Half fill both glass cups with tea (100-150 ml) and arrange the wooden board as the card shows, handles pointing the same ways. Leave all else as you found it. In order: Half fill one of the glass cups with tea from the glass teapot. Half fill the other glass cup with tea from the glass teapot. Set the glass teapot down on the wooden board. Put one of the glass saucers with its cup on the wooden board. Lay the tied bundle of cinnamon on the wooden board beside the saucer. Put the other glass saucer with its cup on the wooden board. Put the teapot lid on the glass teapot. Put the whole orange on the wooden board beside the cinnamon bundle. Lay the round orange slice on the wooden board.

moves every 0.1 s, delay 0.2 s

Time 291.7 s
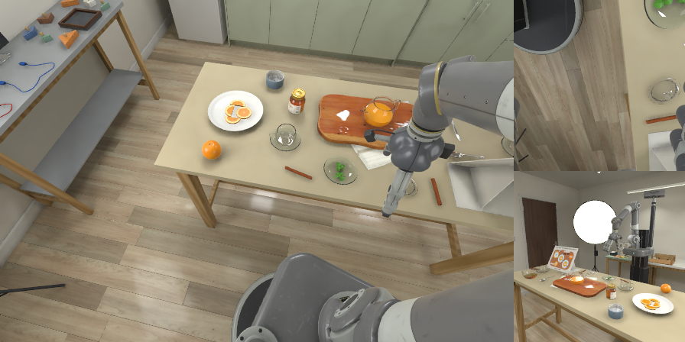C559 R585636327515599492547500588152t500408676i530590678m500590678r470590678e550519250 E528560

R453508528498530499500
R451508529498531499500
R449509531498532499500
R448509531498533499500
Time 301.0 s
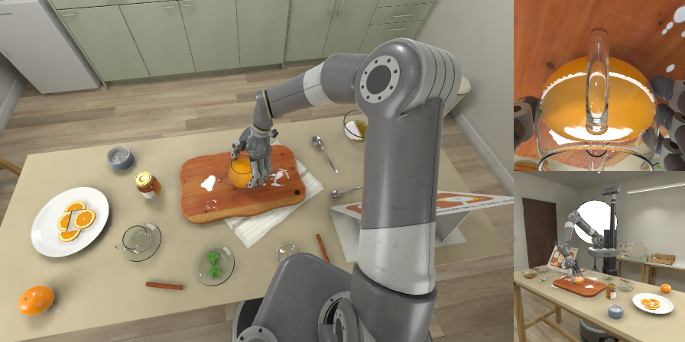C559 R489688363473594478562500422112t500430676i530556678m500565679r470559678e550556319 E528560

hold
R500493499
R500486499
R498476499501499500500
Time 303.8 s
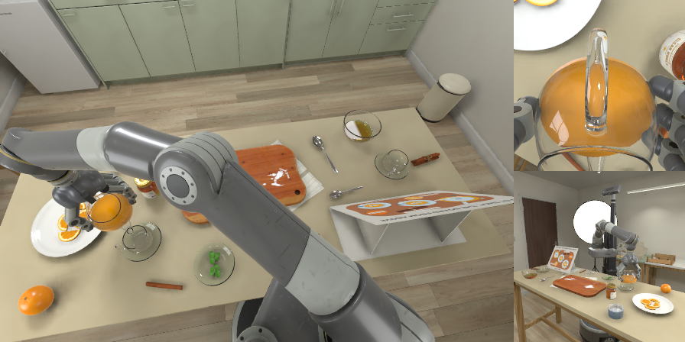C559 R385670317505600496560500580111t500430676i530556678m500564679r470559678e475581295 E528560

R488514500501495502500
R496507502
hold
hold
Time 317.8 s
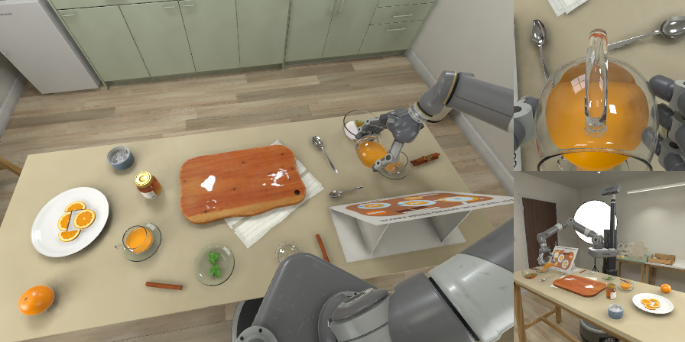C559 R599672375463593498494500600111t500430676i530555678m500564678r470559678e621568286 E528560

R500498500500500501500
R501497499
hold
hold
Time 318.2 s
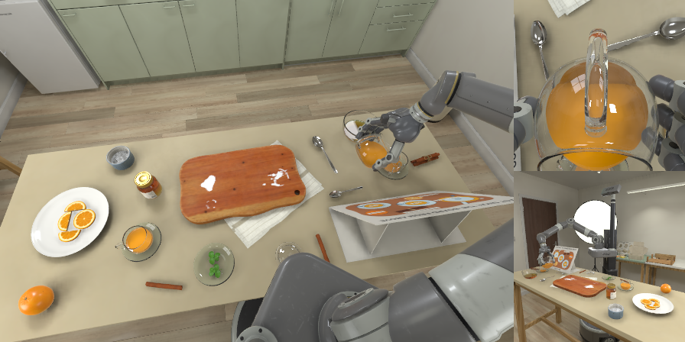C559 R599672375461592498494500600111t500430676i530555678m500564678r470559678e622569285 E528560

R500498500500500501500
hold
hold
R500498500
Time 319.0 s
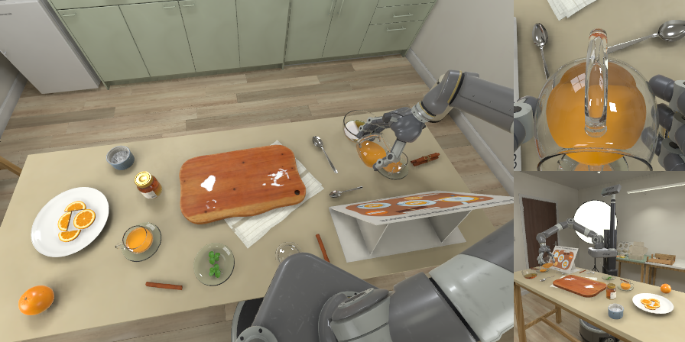C559 R600671375460591497494500600111t500430676i530555678m500564678r470559678e622569286 E528560

R500498499500500501500
hold
R501498500
R500497500500500501500
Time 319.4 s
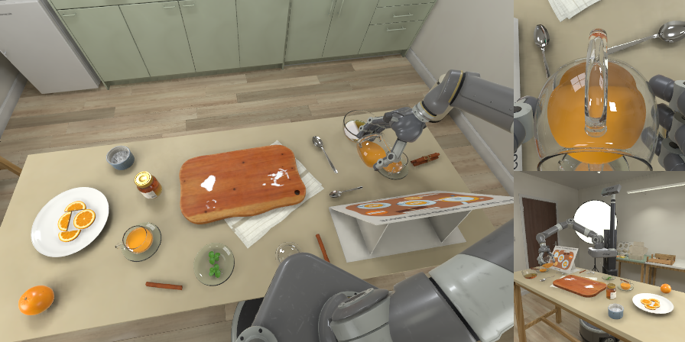C559 R600671375459591497494500600111t500430676i530555678m500564678r470559678e622570286 E528560

hold
hold
R501498500500500501500
hold
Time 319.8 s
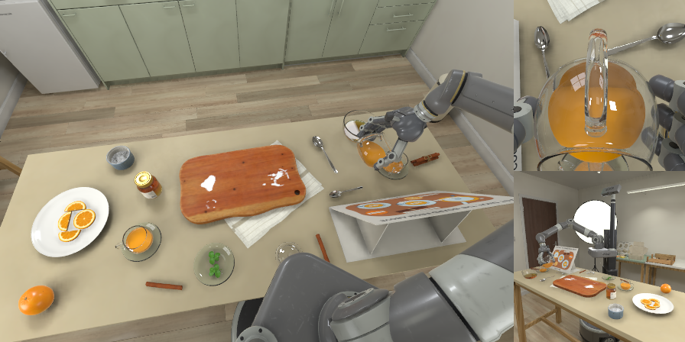C559 R600670375457590497494500600111t500430676i530555678m500564678r470559678e623570285 E528560

R501498500
R501498500500500501500
hold
R501498500500501501500
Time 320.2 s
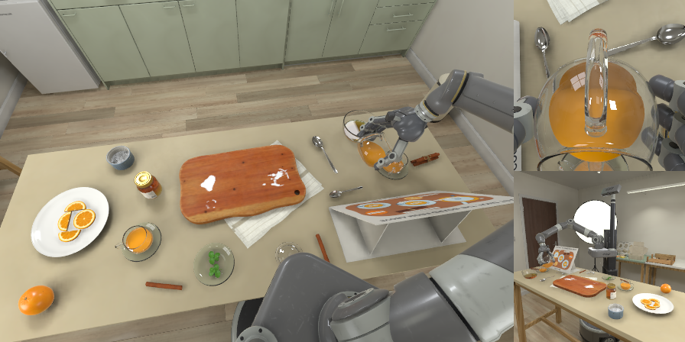C559 R600670375456590497494500600111t500430676i530555678m500564678r470559678e623571285 E528560

hold
R500498499500500501500
R500498500
R501498500
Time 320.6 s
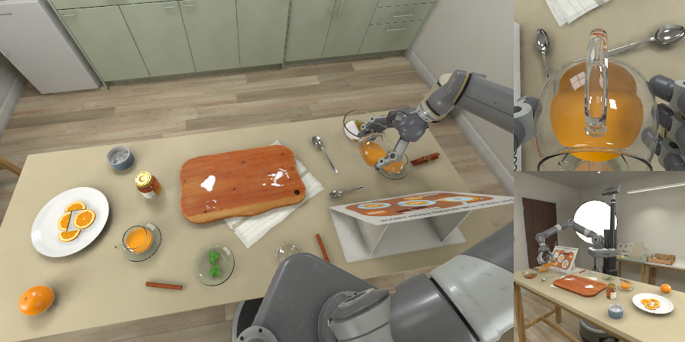C559 R600670375455589497494500600111t500430676i530555678m500564678r470559678e623571285 E528560

R501498499500500501500
R500499499500500500500
R496506500501500492500
R491512500501500483500
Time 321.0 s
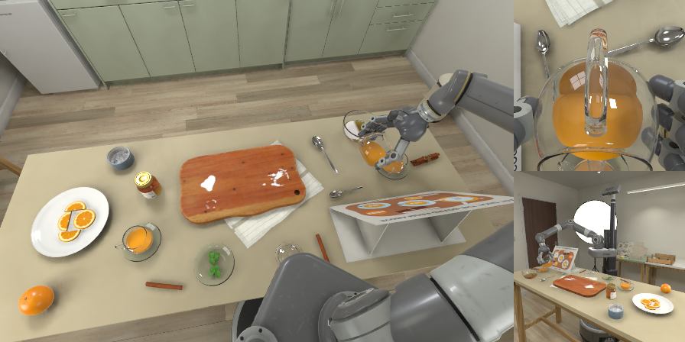C559 R601669375454589497494500600111t500430676i530555678m500564678r470559678e624572285 E528560

R490510499501500482500e482478506
R493506499501500485500
R499503499501500491500
hold
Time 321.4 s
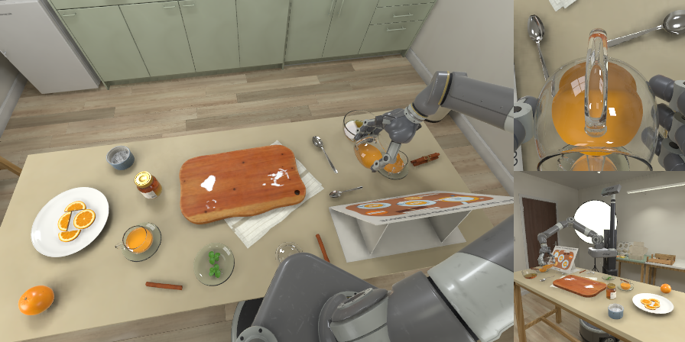C559 R598674375471596498494500600111t500430676i530555678m500564678r470559678e619565286 E528560

hold
hold
hold
hold
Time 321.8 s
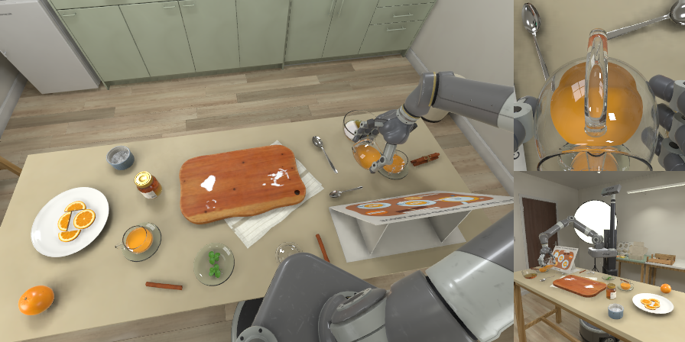C559 R598675374478598499494500600111t500430676i530555678m500564678r470559678e616562287 E528560

hold
hold
hold
hold
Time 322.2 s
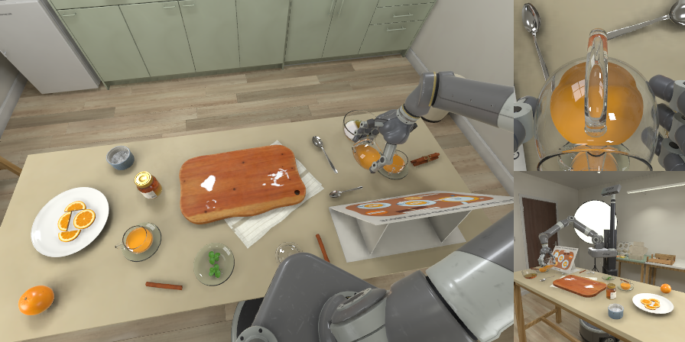C559 R598675374478598499494500600111t500430676i530555678m500564678r470559678e616562287 E528560

hold
hold
hold
R499499500
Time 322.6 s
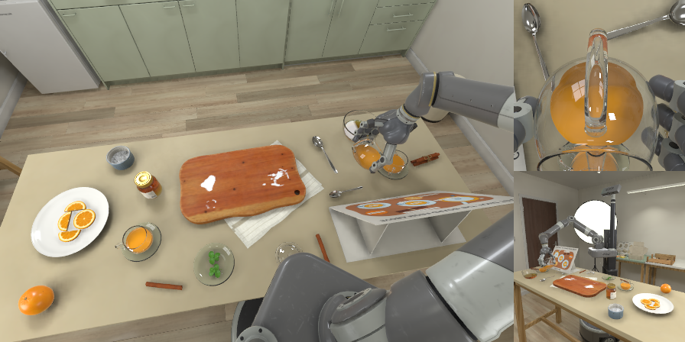C559 R598675374478598499494500600111t500430676i530555678m500564678r470559678e616562287 E528560

R494499499500504499500
R489499497500508497500
R482498494499513496500
R476497493499518495500
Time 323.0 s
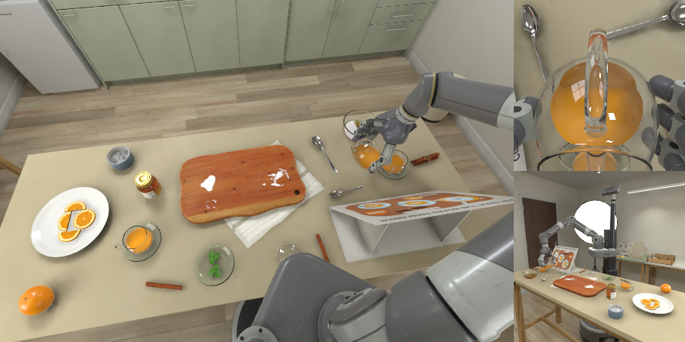C559 R597675374479598500497500600111t500430676i530555678m500564678r470559678e615561287 E528560

R471498492499522493500
R466498491498525492500
R465497491497526492500
R465497491497525493500
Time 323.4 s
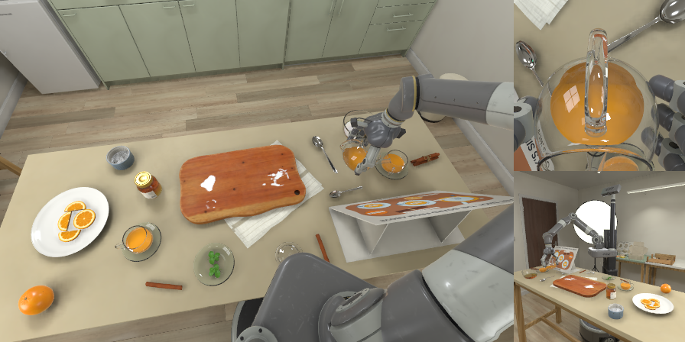C559 R587675372487599503523500597111t500430676i530555678m500564678r470559678e606552287 E528560

R466497491496525494500e468486510
R466498491495526494500
R467498492495526494500
R466498493495525495500
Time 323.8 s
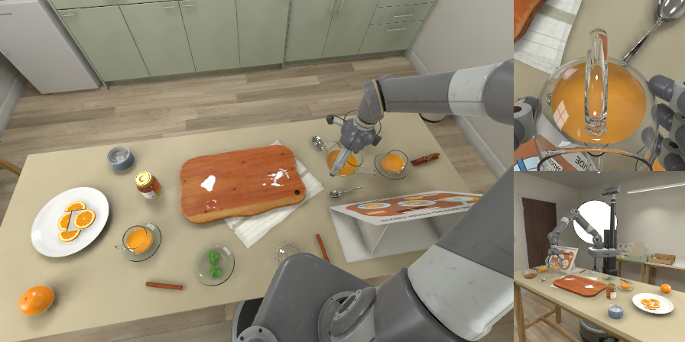C559 R572674368498600501559500581111t500430676i530555678m500564678r470559678e591544292 E528560

R466498492494525495500
R467498492493526496500
R467499493493526497500
R467500493492525498500e487508516
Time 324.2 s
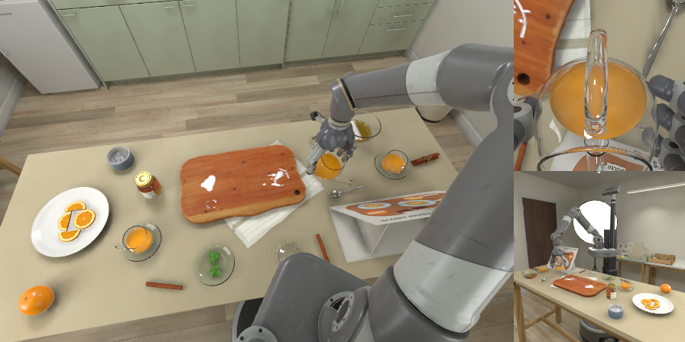C559 R557674364505600492586500551111t500430676i530555678m500564678r470559678e577541298 E528560

R467501492492525499500e490510515
R468503492492525499500e490510514
R469505492493524500500
R469508493493524501500
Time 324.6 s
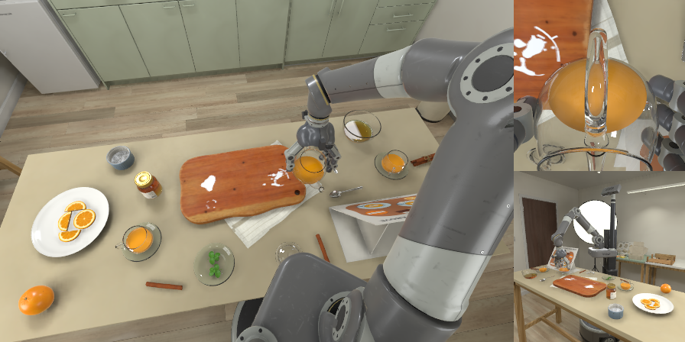C559 R544674361504598480598500518111t500430676i530555678m500564678r470559678e571544304 E528560

R474513494494521501500
R481518495495515501500
R490520497498508502500
R496519499500503501500
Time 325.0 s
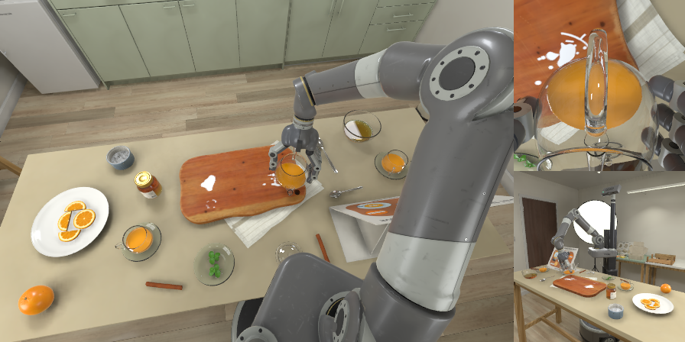C559 R529678357494595469597499477111t500430676i530555678m500564678r470558678e567549310 E528560

R500514499
R500509500
R500504500500500501500
hold
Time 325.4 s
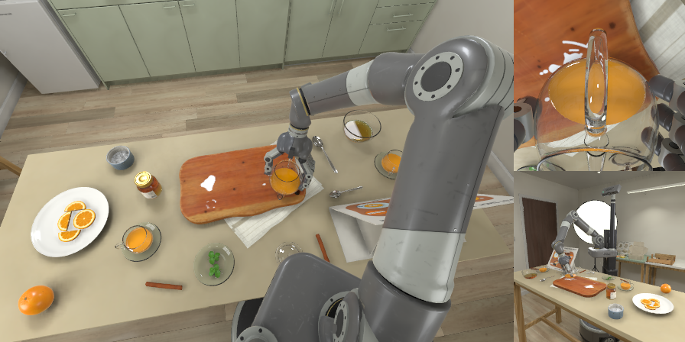C559 R526687356490594467595499469111t500430676i530555678m500564678r470558678e566554315 E528560

hold
hold
R500500499t500520501i500490500m500490501r500489500
Rt500499500i500499500m500500501r500499500
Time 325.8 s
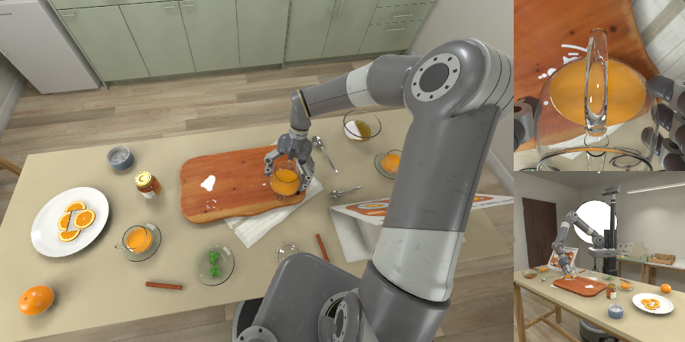C559 R526688356489594467595500469111t500430676i530555678m500564678r470559678e567555315 E528560

Rt500499500i500502500m500502500r500501500
Rt500498500i500503500m500503500r500503500
Rt500498500i500504500m500504500r500504500
Rt500495500i500512500m500507500r500509500
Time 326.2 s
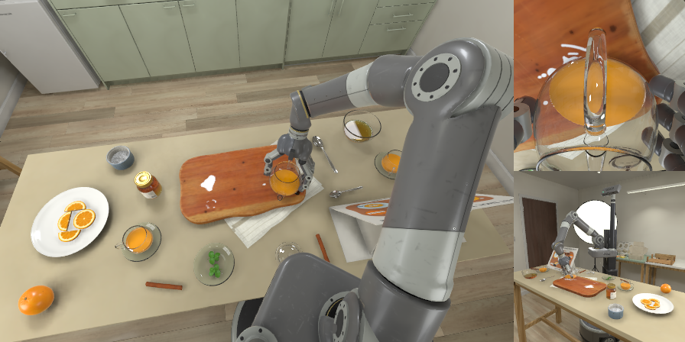C559 R526688356489594467595500469115t500427675i530557678m500566678r470560678e567555315 E528560

Rt500488500i500519500m500514500r500516500
Rt500491500i500517500m500511500r500514500
Rt500496500m500504499
hold
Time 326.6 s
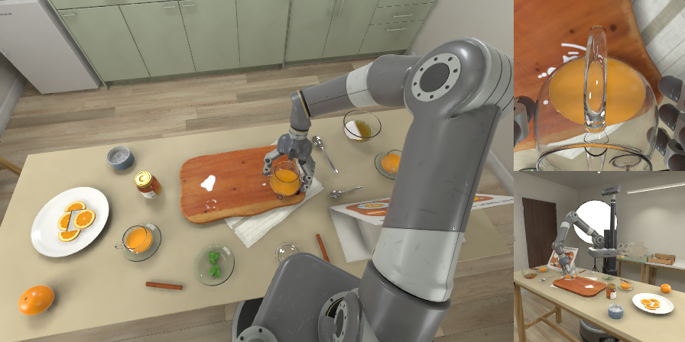C559 R526688356489594467595500469130t500422676i530569678m500574679r470570678e567555315 E528560

Rt500502501m500499500
Rt500501500
R500494500t500501500
R500483500
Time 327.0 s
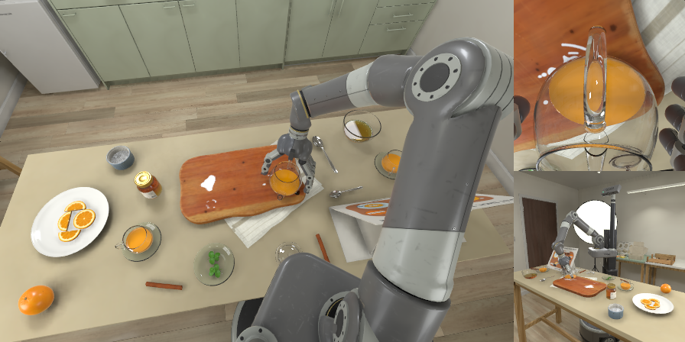C559 R526688356489594467595500469137t500418676i530579678m500578678r470578678e567555315 E528560

R500470500e502485487
R500459500e501480482
R504458504500497500500e499483483
R509465512500493500500
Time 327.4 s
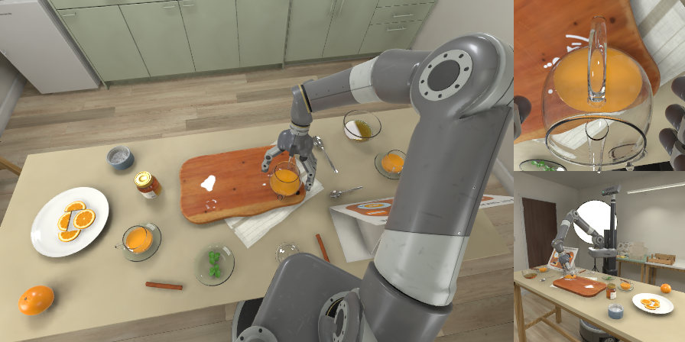C559 R526681356489594468595500469136t500419676i530579678m500579678r470578678e567551312 E528560

R517475525501485499500
R528484539503475499500
R535491544504469500500
R539496543504467500500
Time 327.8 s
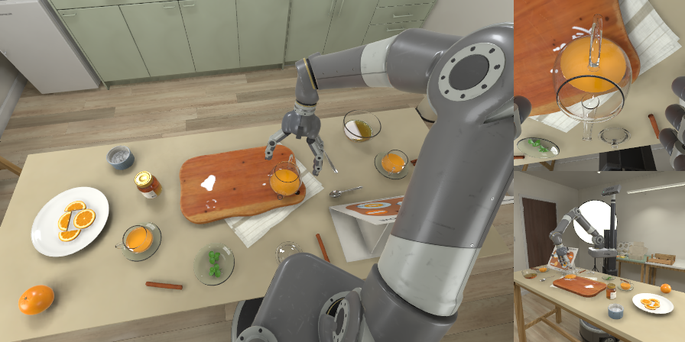C559 R530665362494595469598500481136t500419676i530579678m500579678r470578678e567546307 E528560

R542500538505467500500e509514511
R543503532505467500500e513511506
R545504526505466501500e516507501
R545504521505466502500e519503496
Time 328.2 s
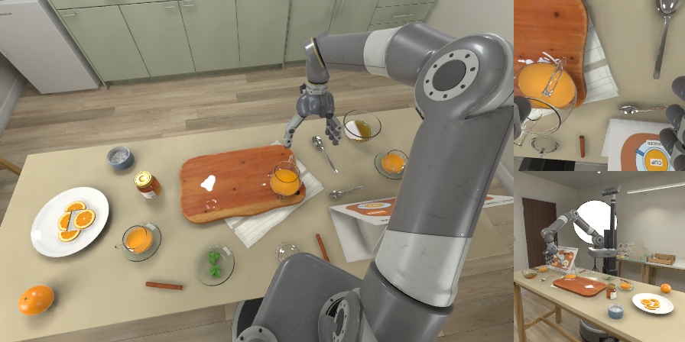C559 R547663380507597475596501529136t500419676i530579678m500579678r470578678e569552313 E528560

R546504515504467502500e523501492
R547504509504467503500
R548504504504467504500
R549503499503467504500
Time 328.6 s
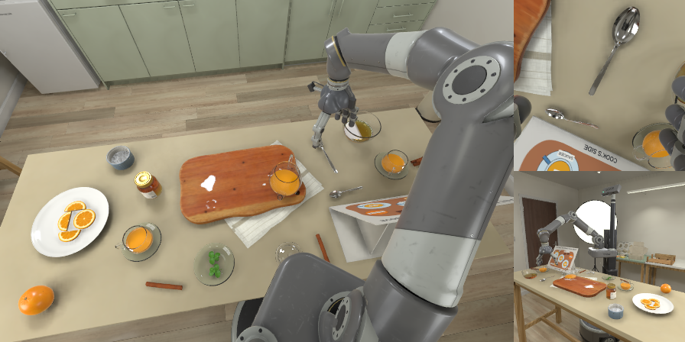C559 R567664390514598487568500573136t500419676i530579678m500579678r470578678e577554312 E528560

R550504493502467504500
R551504488502467504500
R552504483501467505500e538502471
R553503477500467505500e539505470
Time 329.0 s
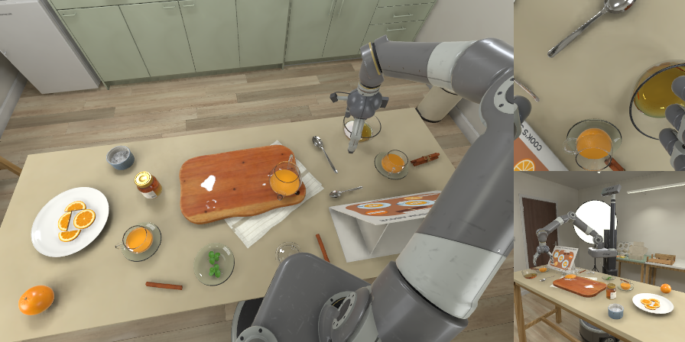C559 R588666390511599498523499597136t500419676i530579678m500579678r470578678e591554304 E528560

R552504474500469505500e534505469
R547503472499472504500e529506471
R538503474498477503500
R527502480499483502500
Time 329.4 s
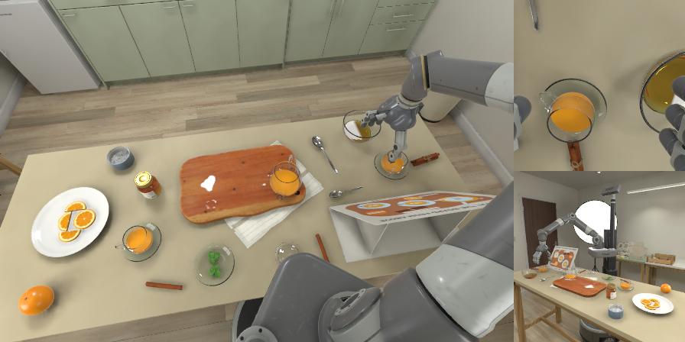C559 R611668381503600503473498596136t500419676i530579678m500579678r470578678e607555291 E528560

R516501489499490501500
R506500496
hold
hold
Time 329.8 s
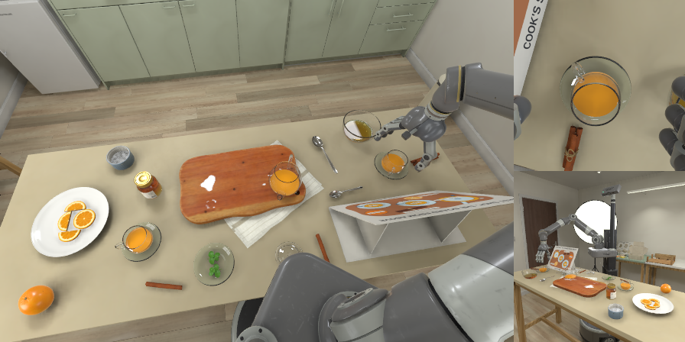C559 R624668372499600502448498585136t500419676i530579678m500579678r470578678e614557283 E528560

R506507504500500500500t500497500i500503500m500503500r500504500
R513516508500499500500
R515532510500498501500
R514545509500498500500
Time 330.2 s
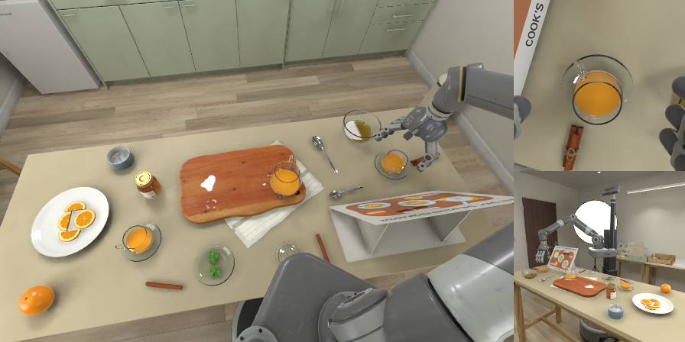C559 R625669373500600501448499585138t500419676i530580678m500579678r470579678e615558284 E528560

R508549506
R503545502e510526510
R500534500e508520506
R500523500
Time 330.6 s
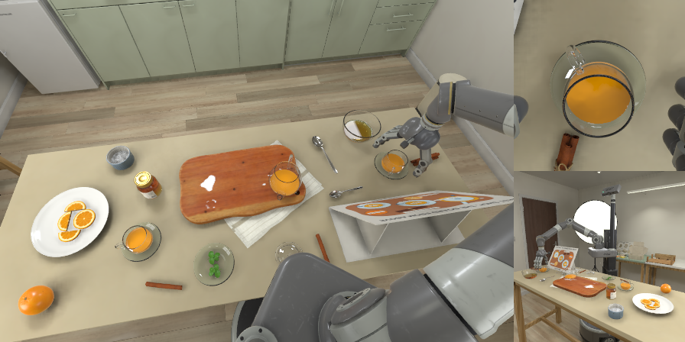C559 R631687377499600500446499584142t500416676i530582678m500582678r470582678e619570291 E528560

R500514500
R499509500
R500505499
hold
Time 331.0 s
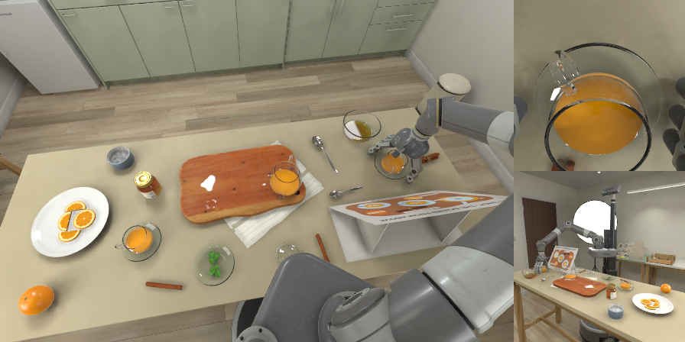C559 R631699377499600501446499584142t500416676i530582678m500582678r470582678e621577293 E528560

hold
hold
Rt500511500i500492500m500492500r500492500
Rt500514500i500488500m500488500r500488500
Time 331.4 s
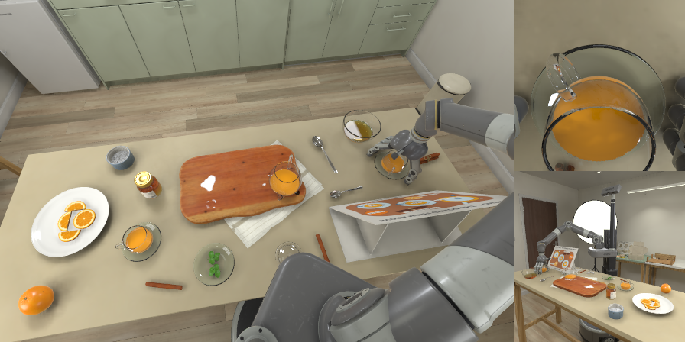C559 R631700377499600501446499584142t500416676i530582678m500582678r470582678e622577293 E528560

Ri500489500m500489500r500489500
Rt500505501i500489500m500489500r500489500
Rt500494500i500488500m500501500r500488500
Ri500489500r500488500
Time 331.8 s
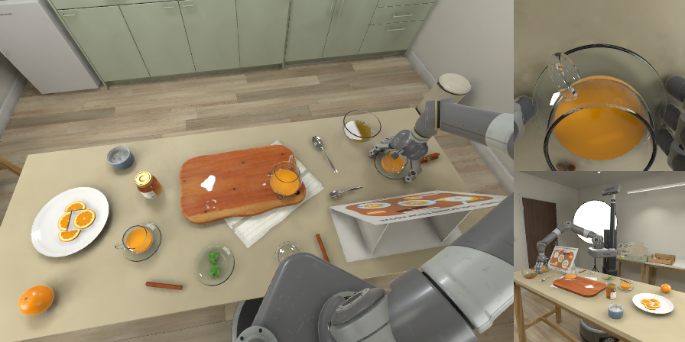C559 R631700377499600501446499584124t500426675i530571678m500572678r470571678e622577293 E528560

Rt500500501i500501500m500499500r500501500
Rt500510501i500501500m500494500r500502500
R500500500t500518502i500499500m500491501r500501500
Rt500519502i500494500m500491501r500495500
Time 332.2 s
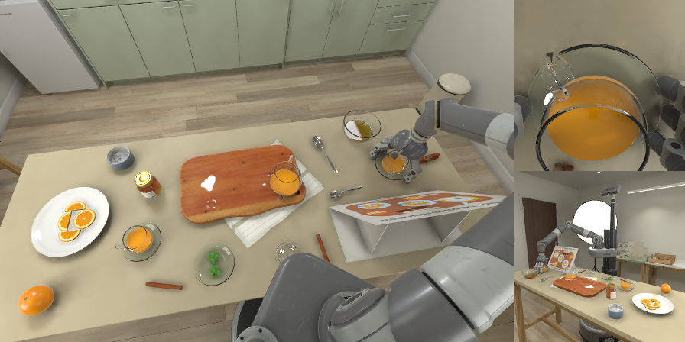C559 R631700377499600501446499584129t500420676i530562678m500572678r470561678e622577293 E528560

Rt500516502i500492500r500493500
Rt500518501i500489500m500487501r500490500
hold
hold
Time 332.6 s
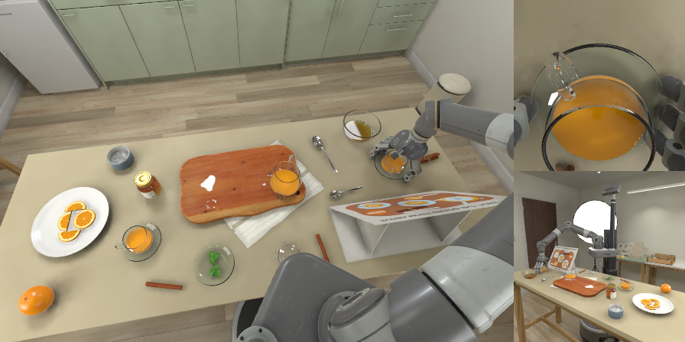C559 R631700377499600501446499584122t500425676i530564678m500570678r470563678e622577293 E528560

hold
R500493499
R500485500
R500475500
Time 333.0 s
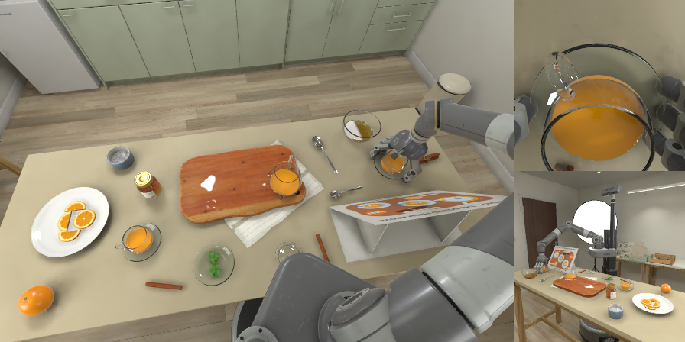C559 R631700377499600501446498584121t500425676i530563678m500570678r470562678e622577293 E528560

R499467500
R500457500
R498451500e493478489
R493450501499502500500
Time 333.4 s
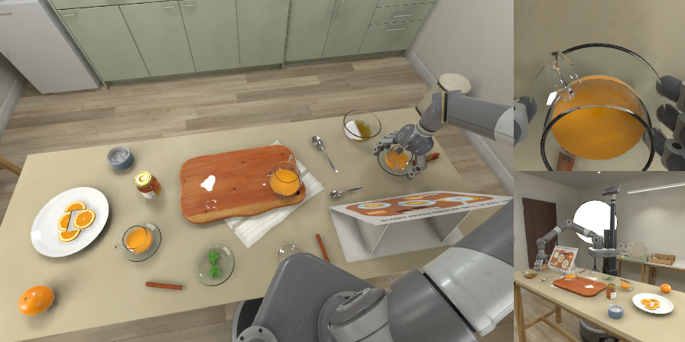C559 R631690377499600502446498584121t500425676i530563678m500569678r470562678e620571291 E528560

R485452503499504501500
R472458506500507501500
R461465506500510500500
R454473506499511500500
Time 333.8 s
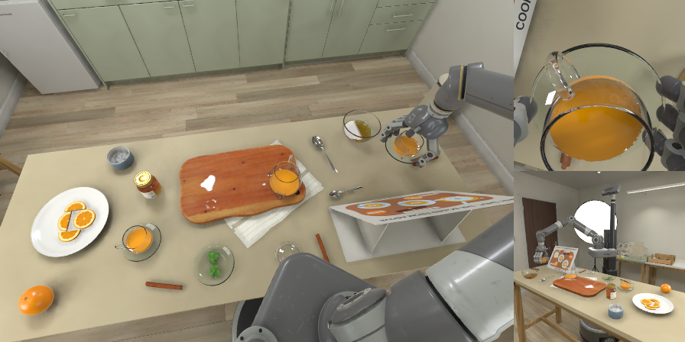C559 R627669377499600501448498585121t500425676i530563678m500569678r470562678e615561287 E528560

R450480507499512500500
R448486506499513500500e480486506
R447490504500514500500e482488505
R447493502500514501500
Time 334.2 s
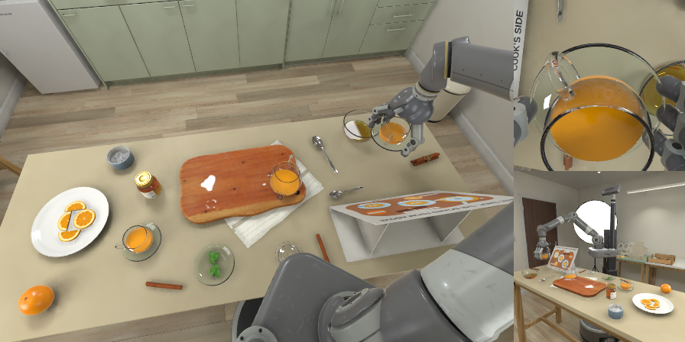C559 R608657380499600501463499593121t500425676i530563678m500569678r470562678e605551287 E528560

R446495501500513501500
R445497499500513500500
R445499498500514500500
R446499496500514501500
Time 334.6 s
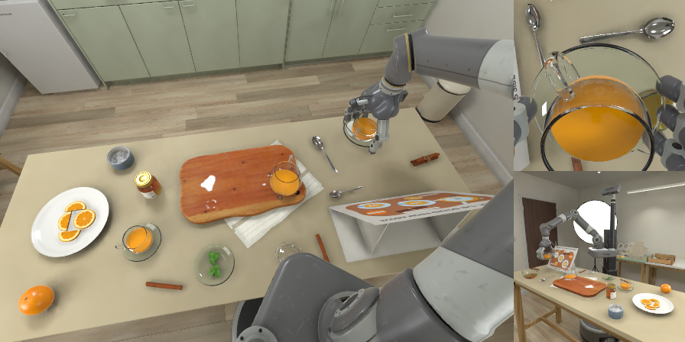C559 R584654381500600501484499599121t500425676i530563678m500569678r470562678e596546290 E528560

R446499494500514501500e480494506
R447498493500514500500e480494505
R446498491500514501500
R446499490500514501500
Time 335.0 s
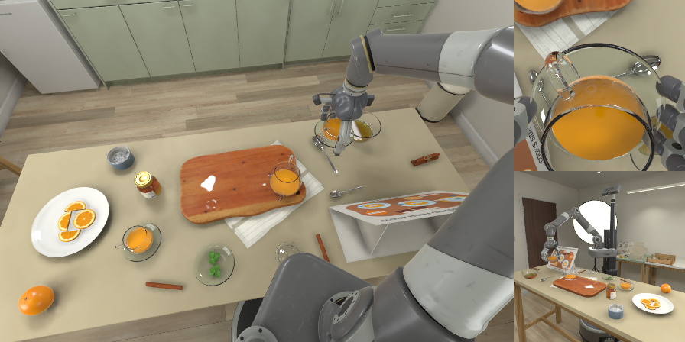C559 R560654379500600501506499600121t500425676i530563678m500569678r470562678e585542293 E528560

R447499488500514500500
R448500486500514500500
R448501485500513501500
R449504484500513501500
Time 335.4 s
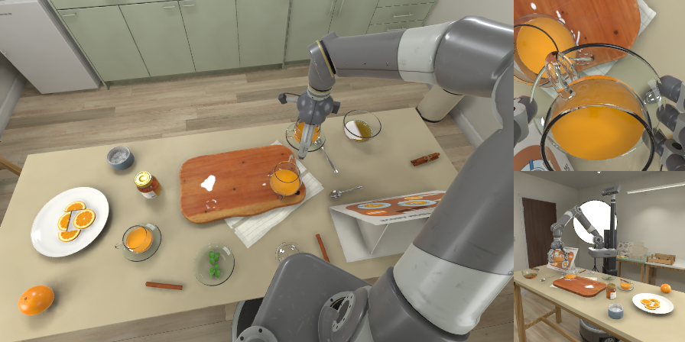C559 R536654375500600501528499596121t500425676i530563678m500569678r470562678e575539295 E528560

R450507483500514500500e479500507
R451511481500513500500
R452515480500512501500
R457523481501512501500
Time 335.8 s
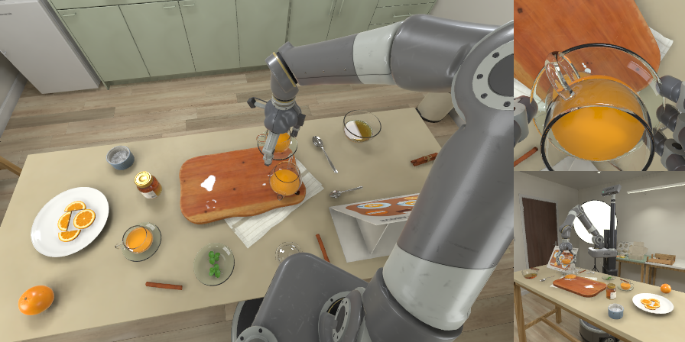C559 R513656368501600501548499588121t500425676i530563678m500569678r470562678e564538298 E528560

R463530483501511500500
R472537487500507501500
R483543491500504501500e487519523
R493543496e491521522
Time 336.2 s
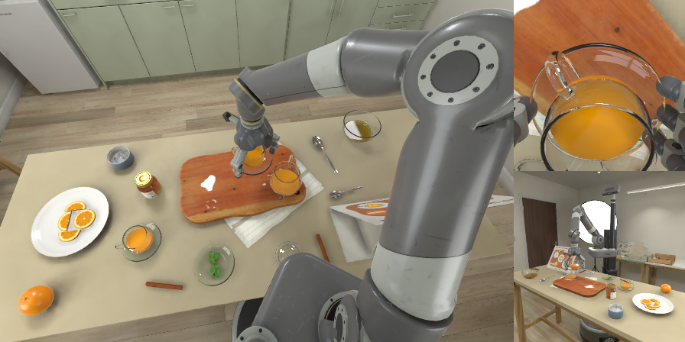C559 R494667360501600501563498577121t500425676i530563678m500569678r470562678e553541304 E528560

R499539499e493519519
R501530500e495515514
R501521500e496511510
R501514500e497508506
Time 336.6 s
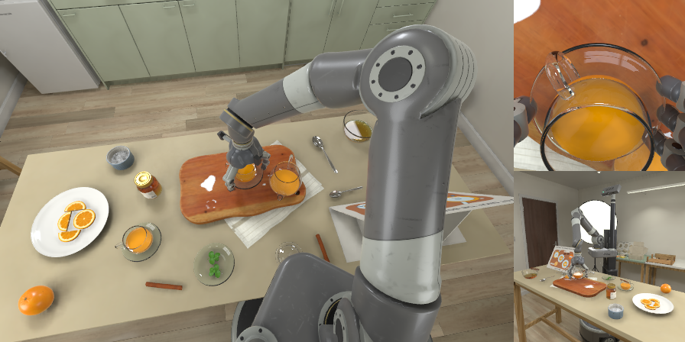C559 R489686357501600501566499575121t500425676i530563678m500569678r470562678e548550313 E528560

R501509499e498505504
R500504499
hold
hold
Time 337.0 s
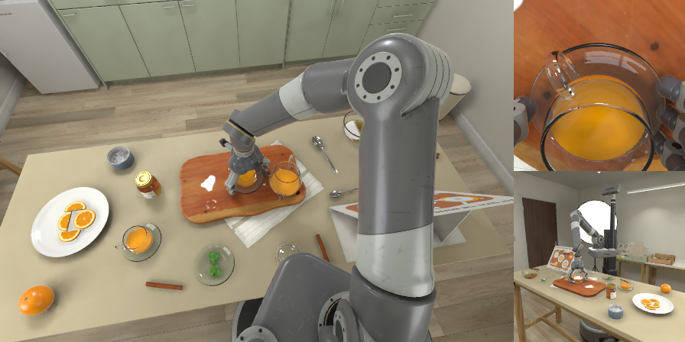C559 R489694357501600501566499575121t500425676i530563678m500569678r470562678e546554317 E528560

R501499500500501500500
hold
Rt500509502i500495501m500494501r500496501
Rt500501500i500500501m500500501r500500501
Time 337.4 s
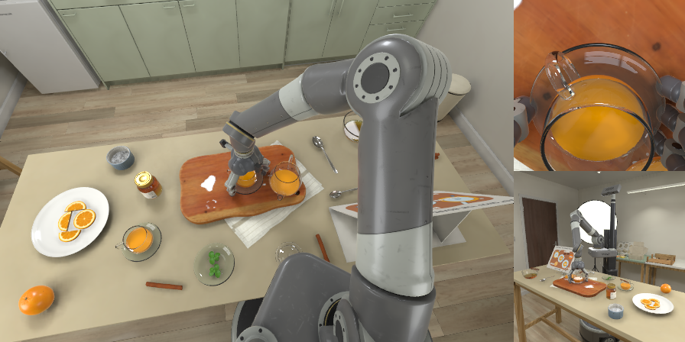C559 R489694357501600501566499575121t500425676i530563678m500569678r470562678e546554317 E528560

Rt500499500i500501500m500502500r500502500
Rt500498500i500502500m500502500r500503500
R500500500t500497500i500504500m500503500r500503500
Rt500494500i500511500m500507500r500512500
